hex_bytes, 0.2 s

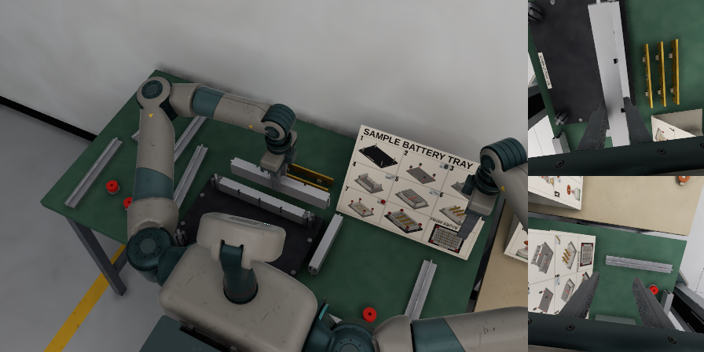R 460 1130 653, -1 100 -1, -45 -1 -89, 60. L 3 1234 856, 0 100 0, 45 0 89, 28. Base. Camera 1455, -3 81 58, 100 3 0

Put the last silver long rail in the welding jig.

7F880F7F68008008008728087F27FA800800800DC367C892800
